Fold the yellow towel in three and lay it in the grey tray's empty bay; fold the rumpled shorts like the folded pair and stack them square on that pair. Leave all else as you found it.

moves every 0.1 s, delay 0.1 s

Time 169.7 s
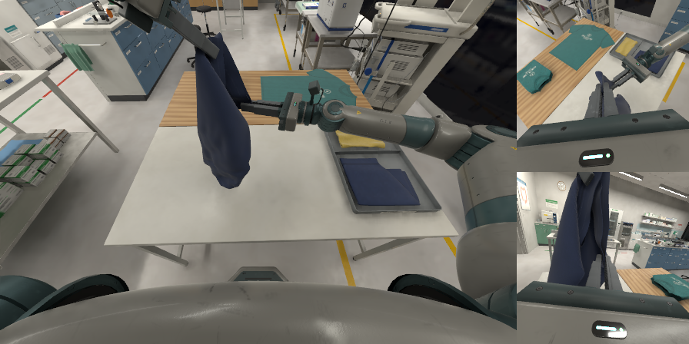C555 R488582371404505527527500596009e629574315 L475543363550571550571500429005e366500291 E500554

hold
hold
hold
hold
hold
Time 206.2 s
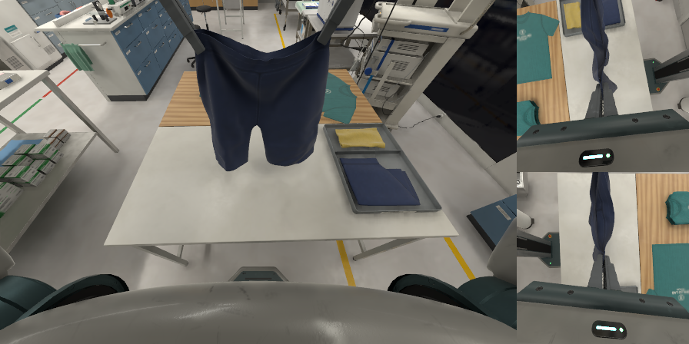C555 R540542378463593504513500599004e618504313 L464546378542591501501501400004e390487304 E500554

R502499497500492500500 L497491500500502503500e506505509
hold
hold
L500498498500500500500
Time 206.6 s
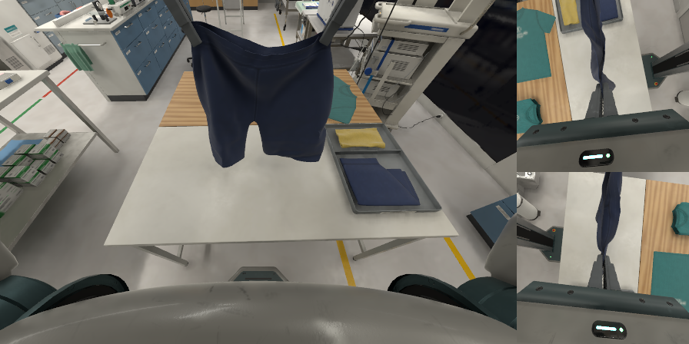C555 R541542378463593500501501600004e617506314 L463543378538593500499500400004e392487306 E500554

hold
hold
hold
hold
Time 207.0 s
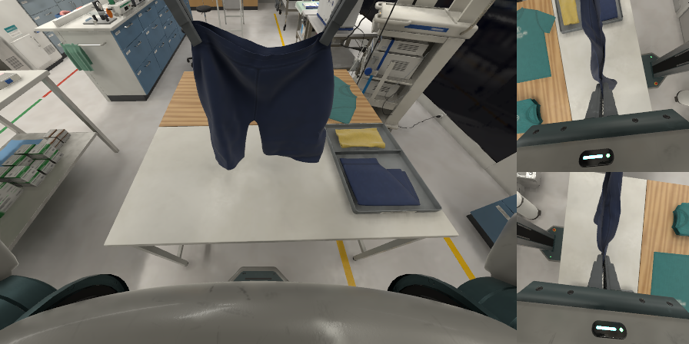C555 R541543378463593500501501600004e617506314 L463543378538593500499500400004e392487306 E500554

hold
R498499498 L498499498
hold
R498499498
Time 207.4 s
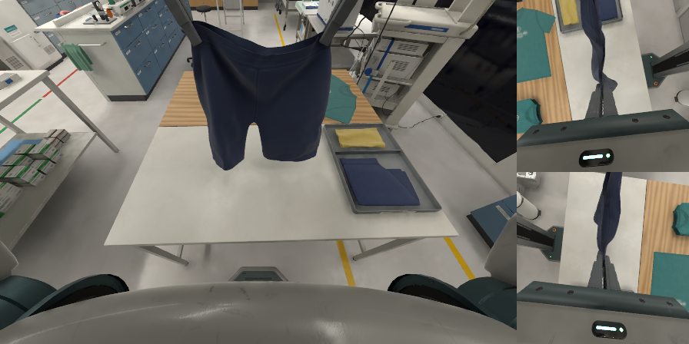C555 R541543378463593500501501600004e617506314 L463543378538593500499500400004e392487306 E500554

hold
hold
hold
hold
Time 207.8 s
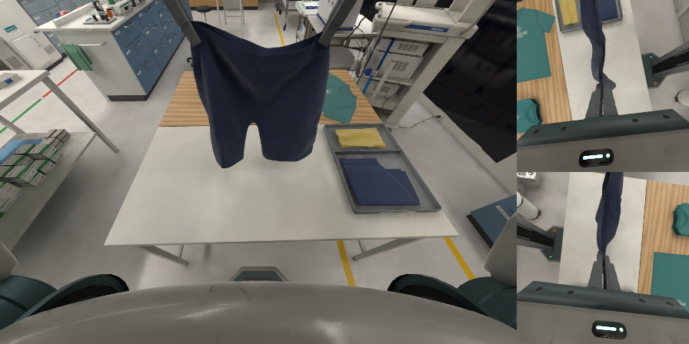C555 R540543377463593500501501600004e617506315 L463543378538593500499500400004e392488306 E500554

hold
hold
hold
hold
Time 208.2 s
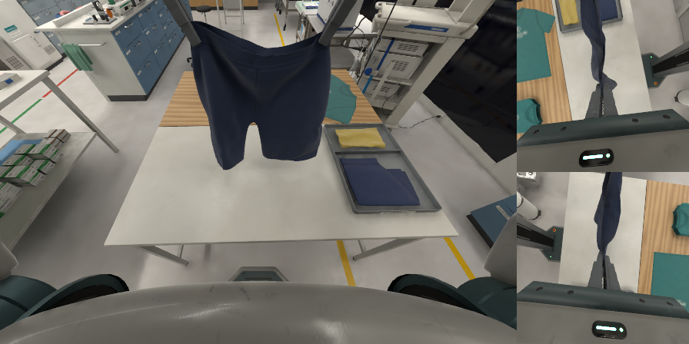C555 R540543377463593500501501600004e617506315 L463543378538593500499500400004e392488306 E500554

hold
hold
hold
hold
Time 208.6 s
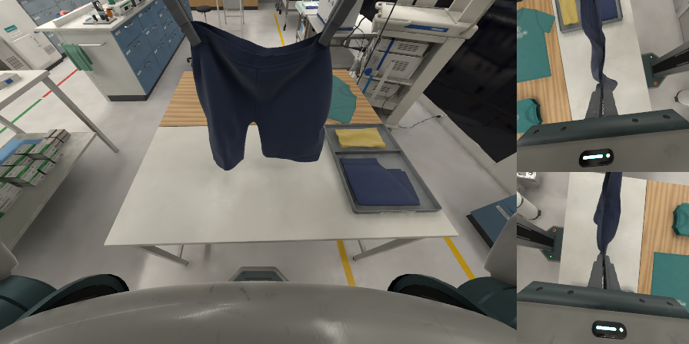C555 R540543377463593500501501600004e617506315 L463543378538593500499500400004e392488306 E500554

hold
hold
hold
hold
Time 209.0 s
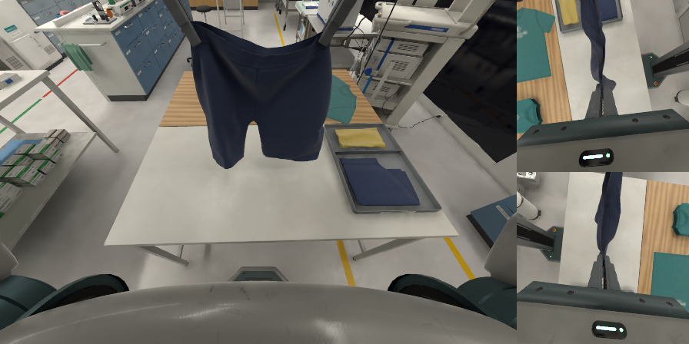C555 R540543377463593500501501600004e617506315 L463543378538593500499500400004e392488306 E500554

hold
hold
hold
hold
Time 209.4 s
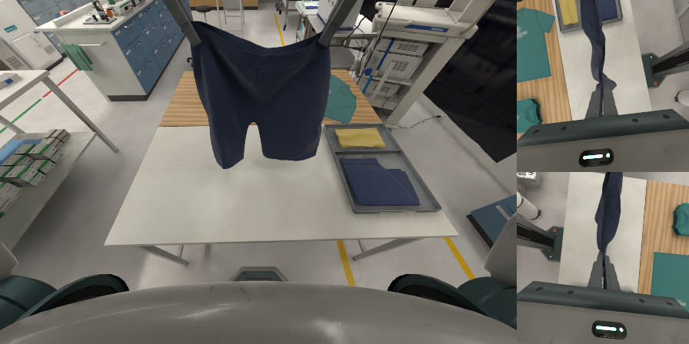C555 R540543377463593500501501600004e617506315 L463543378538593500499500400004e392488306 E500554

hold
hold
hold
hold
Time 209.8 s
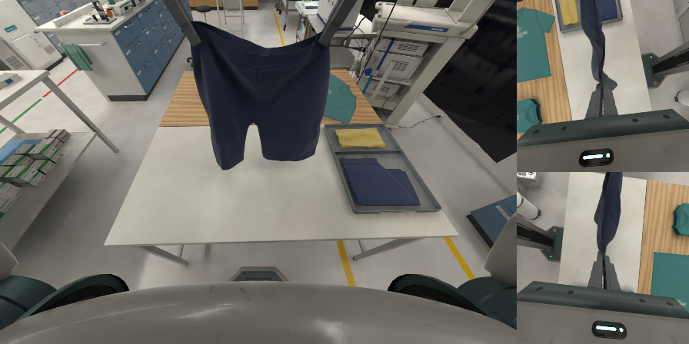C555 R540543377463593500501501600004e617506315 L463543378538593500499500400004e392488306 E500554

hold
hold
hold
hold
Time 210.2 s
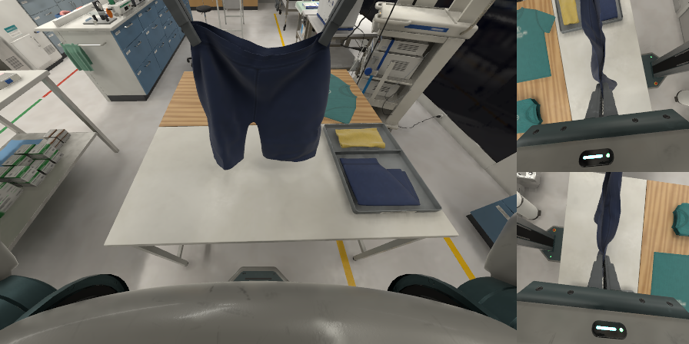C555 R540543377463593500501501600004e617506315 L463543378538593500499500400004e392488306 E500554

hold
hold
hold
hold
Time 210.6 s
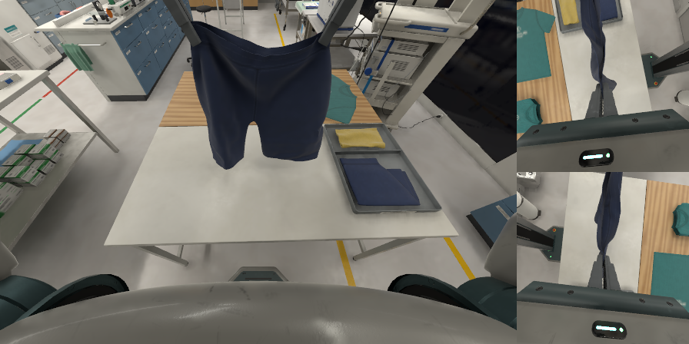C555 R540543377463593500501501600004e617506315 L463543378538593500499500400004e392488306 E500554

hold
hold
hold
hold
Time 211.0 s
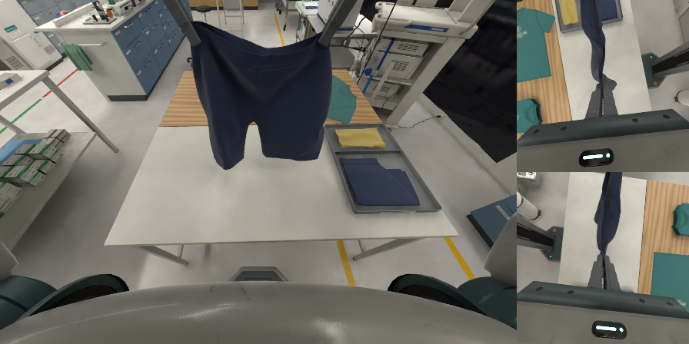C555 R540543377463593500501501600004e617506315 L463543378538593500499500400004e392488306 E500554

hold
hold
hold
hold
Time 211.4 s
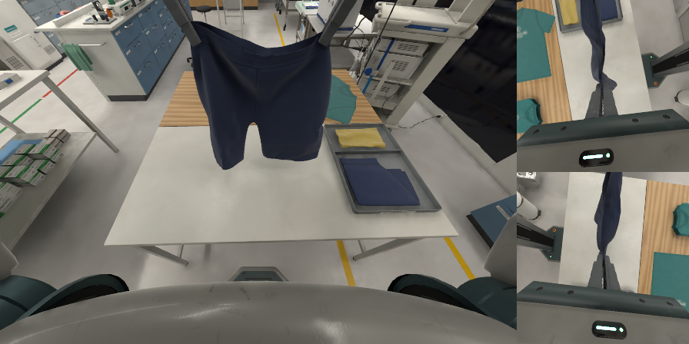C555 R540543377463593500501501600004e617506315 L463543378538593500499500400004e392488306 E500554

hold
hold
hold
hold
hold
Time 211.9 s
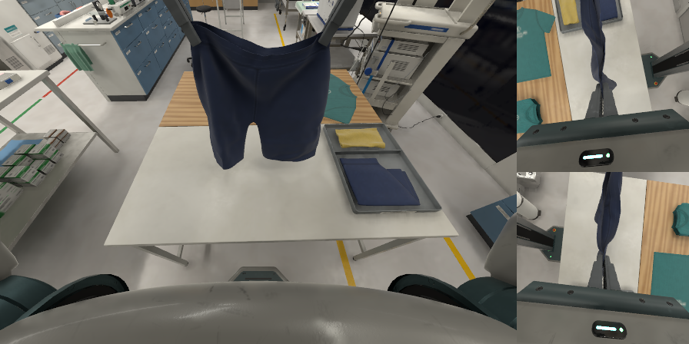C555 R540543377463593500501501600004e617506315 L463543378538593500499500400004e392488306 E500554

hold
R500499502502500499500 L499499502501500500500
R500501506503500499500 L499500506503500501500
R501503513505500498500 L499502513505499502500
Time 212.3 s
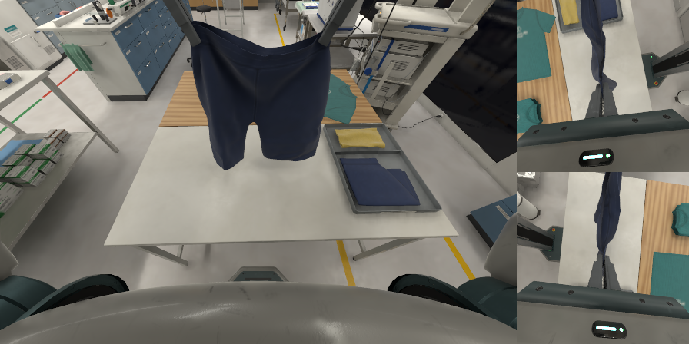C555 R540543378463593501501500600004e617506315 L462543379537593500499501400004e392488306 E500554

R501505519507500497500 L498504520507499503500
R502506527509501495500 L498506528509499504500
R502507534511501494500 L497508534511499505500
R502508538512501494500 L496509537512499505500
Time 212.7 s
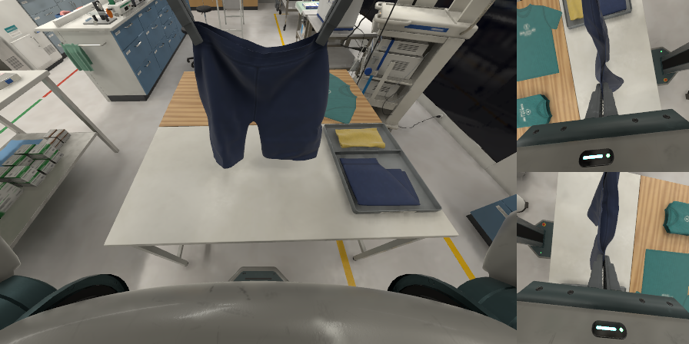C555 R541545387468594510502490599004e614506317 L462545388533594510500510401004e395488308 E500554

R502509538513501494500 L496509538513498506500e516502511
R502509538514501494500 L496508539513498506500e517502511
R502508538514502494500 L497507539514498506500
R502508538514502494500e485501509 L497508539514499506500e512511515
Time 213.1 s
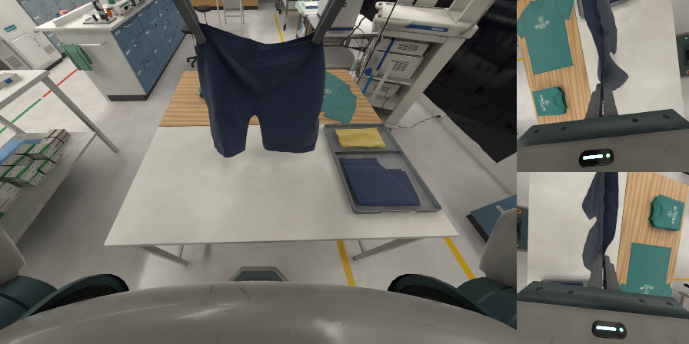C555 R541549401474594524502475597004e610506319 L460549402526594524500525403004e400488311 E500554

R502508538513501494500e485501509 L497508538513499506500e510514516
R502506534512501494500 L496507534512499505500
R501505529510501495500 L497505529510499504500
R501503520508501496500 L498504520508499503500
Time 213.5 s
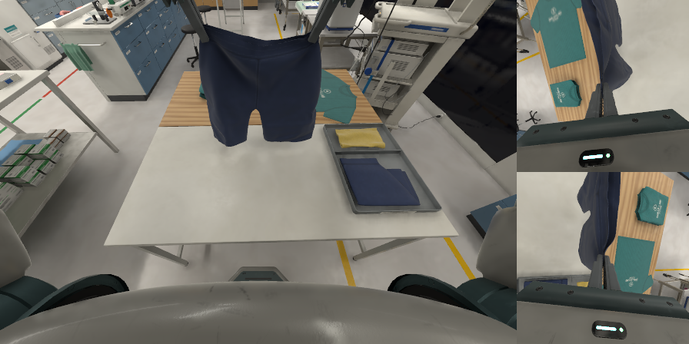C555 R542552413481591537501462593004e606507321 L459552414520591537499537407004e402492315 E500554

R502501513506501498500 L499501513506499502500
R501499506 L499499506
R501499502502500499500
R500499499
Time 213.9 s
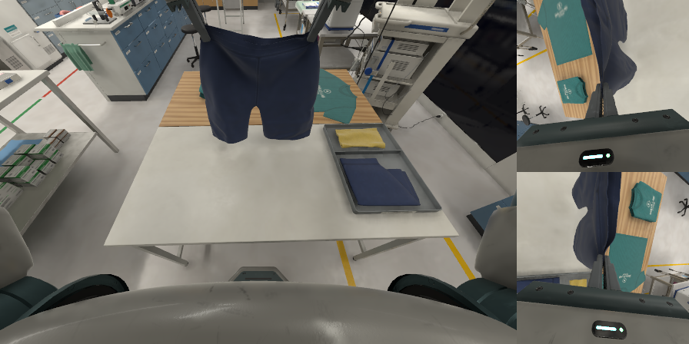C555 R542553417483589542501458591004e605507322 L459552418518589541499542409004e403492316 E500554

hold
hold
hold
hold
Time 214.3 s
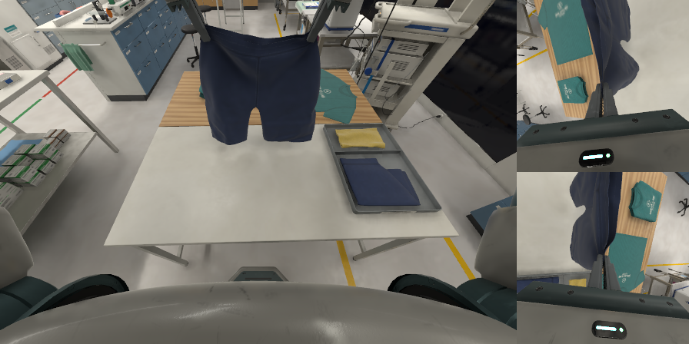C555 R542553417483589542500458591004e605507322 L459552418518589541499542409004e403492316 E500554

hold
hold
hold
hold
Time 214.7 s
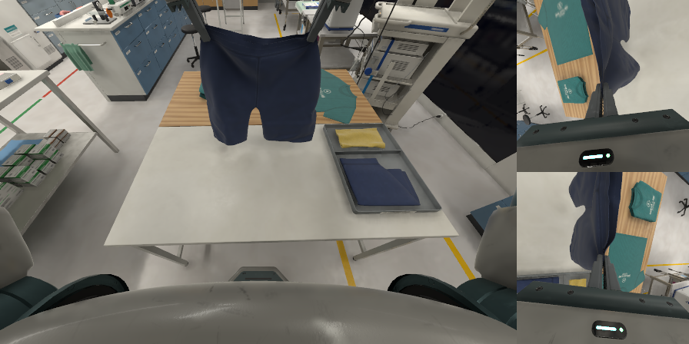C555 R542553417483589542500458591004e605507322 L459552418518589541499542409004e403492316 E500554

hold
hold
hold
hold
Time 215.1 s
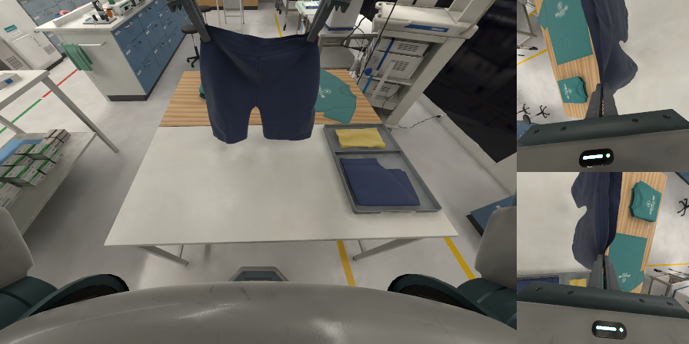C555 R542553417483589542500458591004e605507322 L459552418518589541499542409004e403492316 E500554

hold
hold
hold
hold
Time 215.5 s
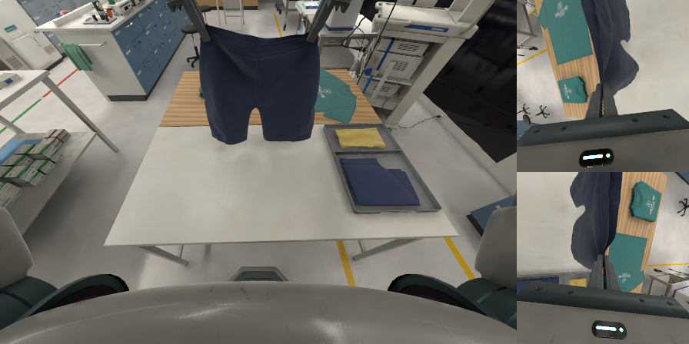C555 R542553417483589542500458591004e605507322 L459552418518589541499542409004e403492316 E500554

hold
hold
hold
hold
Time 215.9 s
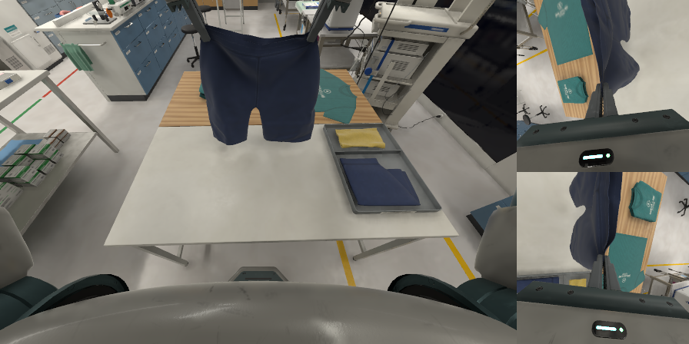C555 R542553417483589542500458591004e605507322 L459552418518589541499542409004e403492316 E500554

hold
hold
hold
hold
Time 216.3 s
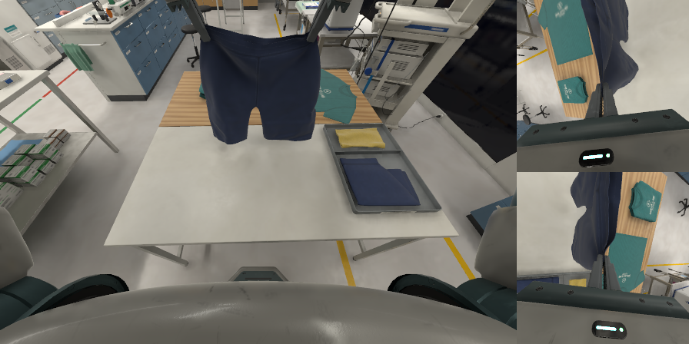C555 R542553417483589542500458591004e605507322 L459552418518589541499542409004e403492316 E500554

hold
hold
hold
hold
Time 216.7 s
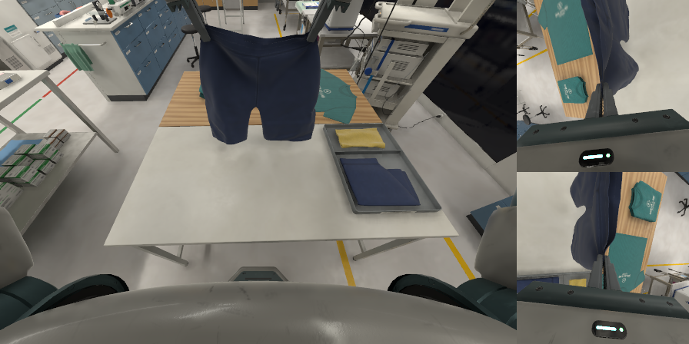C555 R542553417483589542500458591004e605507322 L459552418518589541499542409004e403492316 E500554

hold
hold
hold
hold
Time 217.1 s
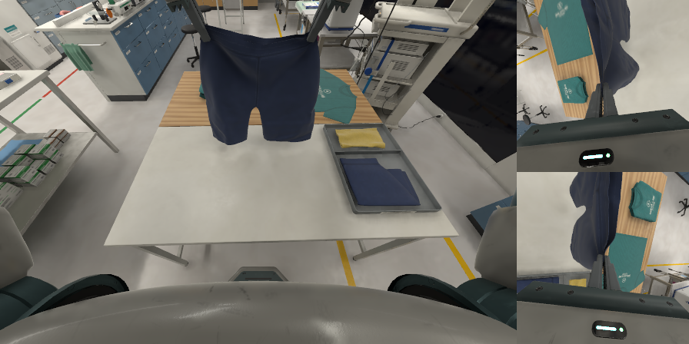C555 R542553417483589542500458591004e605507322 L459552418518589541499542409004e403492316 E500554

hold
hold
hold
hold
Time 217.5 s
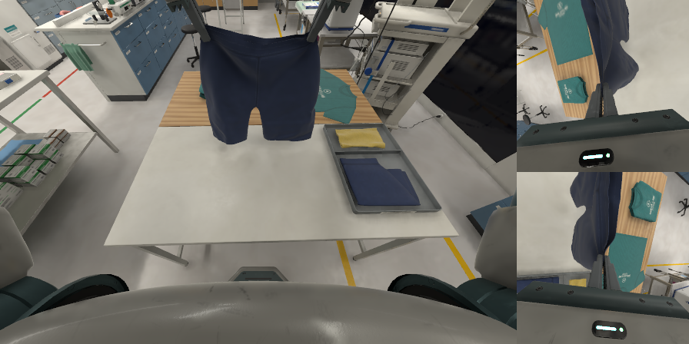C555 R542553417483589542500458591004e605507322 L459552418518589541499542409004e403492316 E500554

hold
hold
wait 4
R500501503501500500500 L499502503501500500500
R500504509502500500500 L499506509502500500500
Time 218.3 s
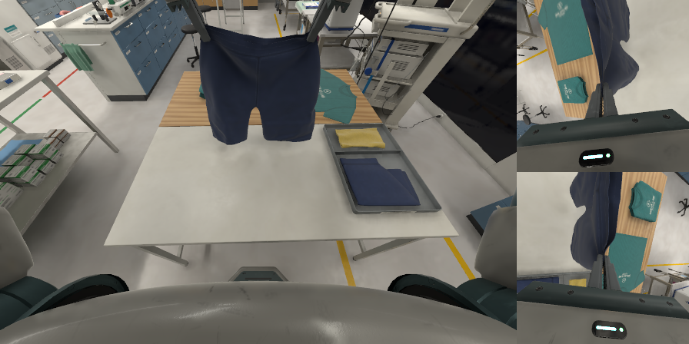C555 R542553417483589542500458591004e605507322 L459552418518589541499542409004e403492316 E500554

R501508517504501499500 L499512516504499501500
R501513523505501499500 L499518522506499501500
R502519525507501498500 L499524525508499502500e504521515
R502523524508501498500 L498528523509499502500e501523515
